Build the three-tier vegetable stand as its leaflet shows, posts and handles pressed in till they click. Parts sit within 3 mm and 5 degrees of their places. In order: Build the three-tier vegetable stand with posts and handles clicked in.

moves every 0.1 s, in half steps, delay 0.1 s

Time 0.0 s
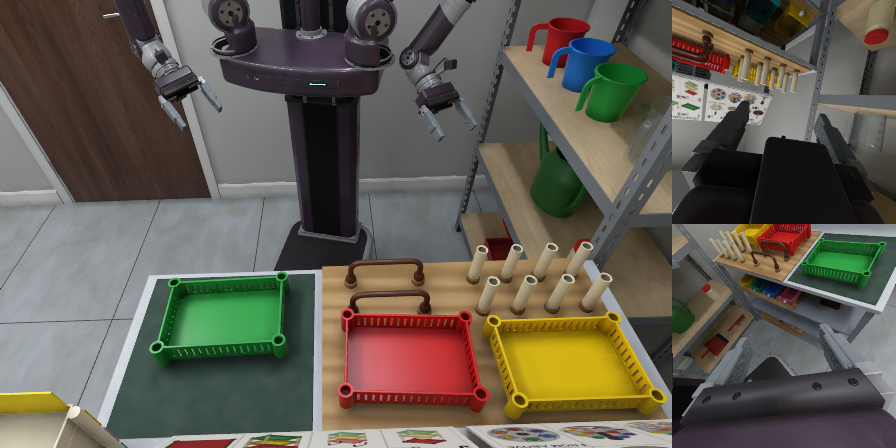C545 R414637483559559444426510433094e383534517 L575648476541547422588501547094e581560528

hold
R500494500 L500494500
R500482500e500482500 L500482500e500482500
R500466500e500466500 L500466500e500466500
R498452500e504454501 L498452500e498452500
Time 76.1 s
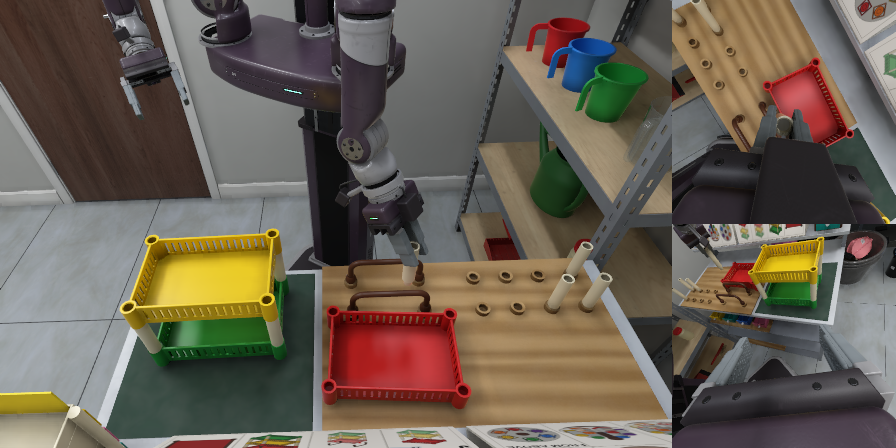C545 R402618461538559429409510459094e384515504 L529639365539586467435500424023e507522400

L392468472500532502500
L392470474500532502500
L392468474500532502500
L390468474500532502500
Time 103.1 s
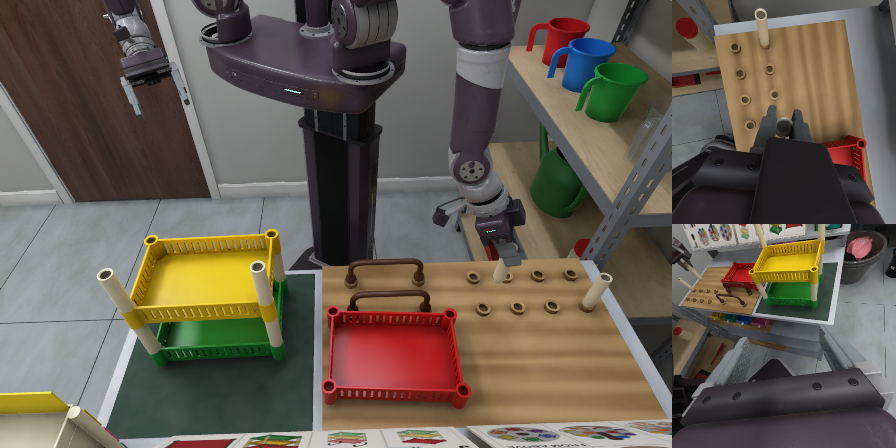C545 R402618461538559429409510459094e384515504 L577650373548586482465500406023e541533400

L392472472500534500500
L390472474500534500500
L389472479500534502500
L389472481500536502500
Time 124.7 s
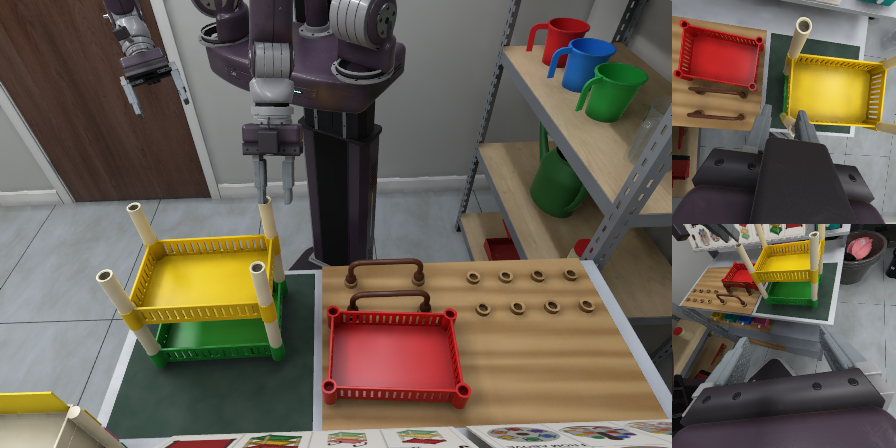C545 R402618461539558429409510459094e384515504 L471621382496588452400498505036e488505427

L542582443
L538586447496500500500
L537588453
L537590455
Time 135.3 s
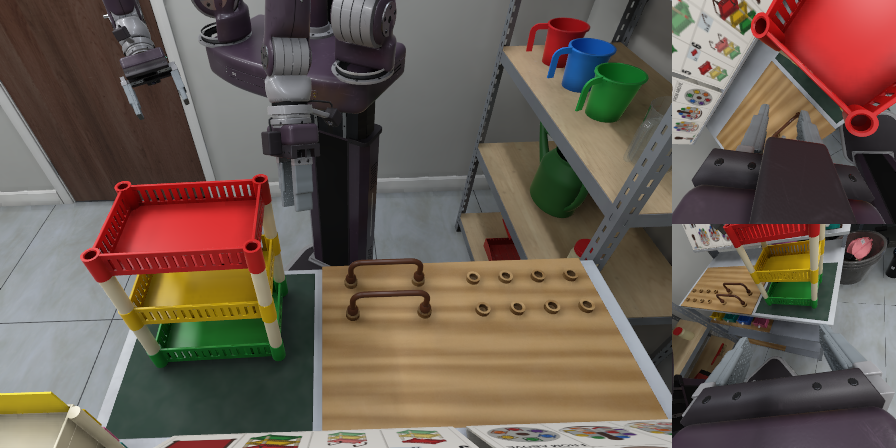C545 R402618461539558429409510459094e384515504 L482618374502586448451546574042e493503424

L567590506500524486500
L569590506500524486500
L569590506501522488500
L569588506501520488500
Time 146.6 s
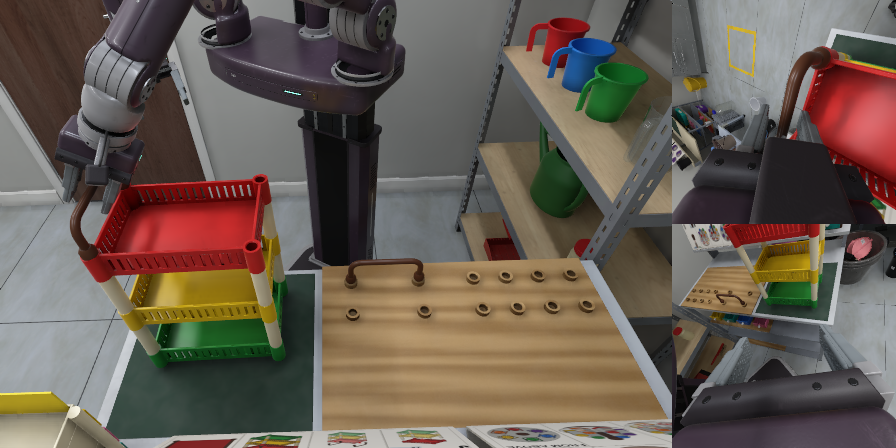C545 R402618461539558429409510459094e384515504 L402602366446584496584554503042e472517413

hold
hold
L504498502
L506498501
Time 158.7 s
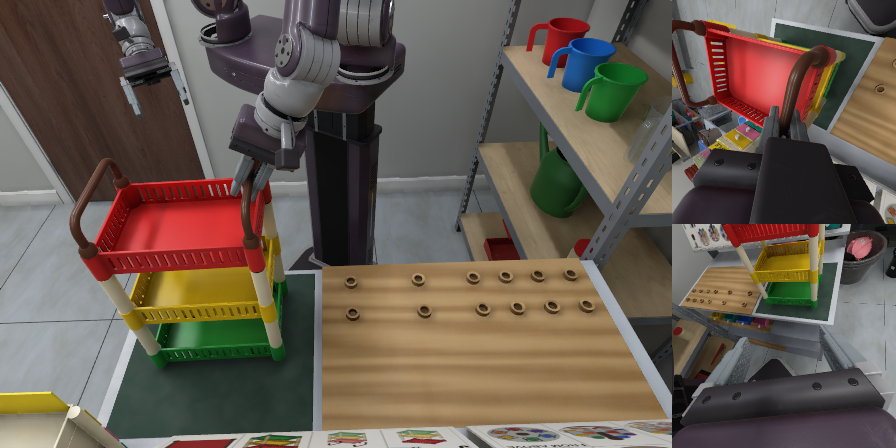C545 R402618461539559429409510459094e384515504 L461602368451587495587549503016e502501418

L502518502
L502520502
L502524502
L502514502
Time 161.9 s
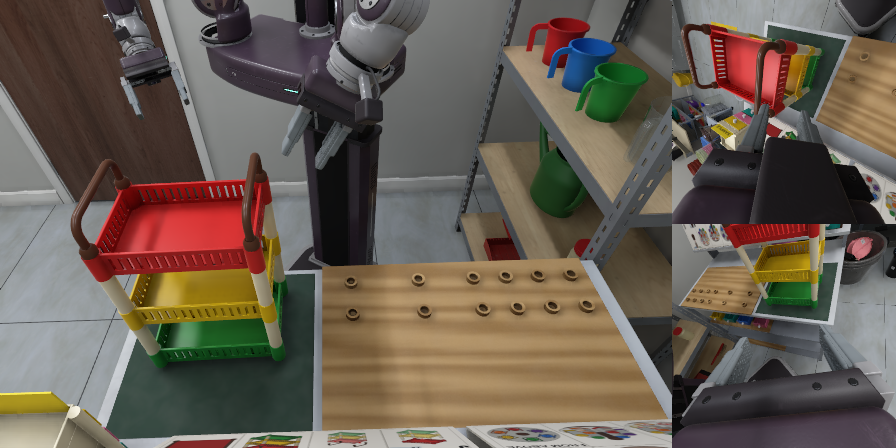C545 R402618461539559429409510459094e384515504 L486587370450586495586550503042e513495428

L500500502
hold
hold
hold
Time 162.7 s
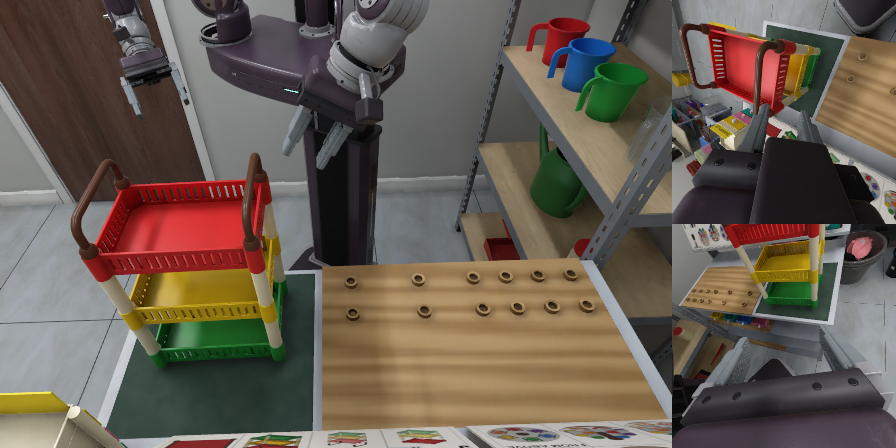C545 R402618461539559429409510459094e384515504 L486587370451587495587550503042e513495428

hold
hold
hold
hold
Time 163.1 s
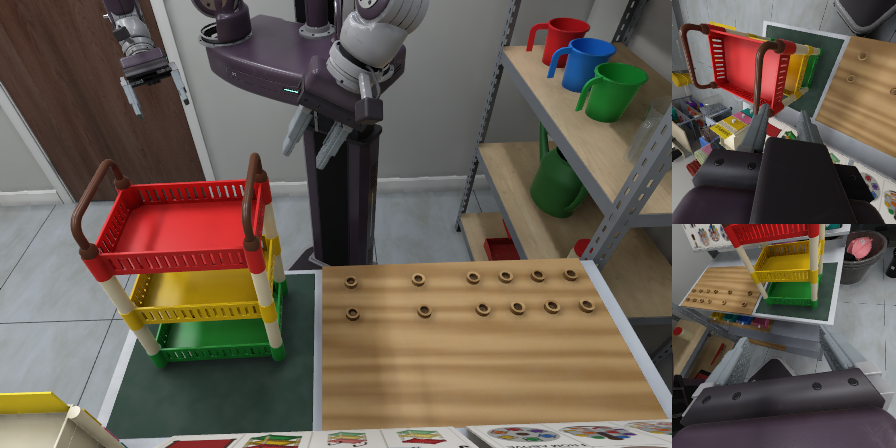C545 R402618461539559429409510459094e384515504 L486587370451587495587549503042e513495428

done
